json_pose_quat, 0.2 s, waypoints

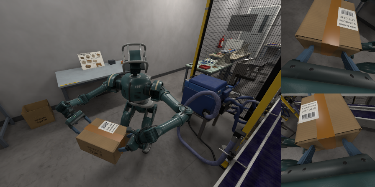R 529 -147 894, 1 75 -66, 100 -1 0, 90. L 530 150 893, 0 -75 -66, -100 1 0, 90. Base. Camera 909 405 1503, -80 -32 -51, -37 93 0
{"right": {"position": [0.529, -0.147, 0.894], "rotation": [0.292, -0.648, -0.640, -0.293], "gripper": 0.090}, "left": {"position": [0.530, 0.150, 0.893], "rotation": [0.290, 0.641, -0.648, 0.291], "gripper": 0.090}, "base": [0.000, 0.000, 0.000]}

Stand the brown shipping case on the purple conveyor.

{"right": {"position": [0.527, -0.137, 0.898], "rotation": [0.300, -0.640, -0.640, -0.302]}, "left": {"position": [0.529, 0.141, 0.897], "rotation": [0.295, 0.639, -0.644, 0.301]}, "base": [0.001, 0.003, 0.011]}
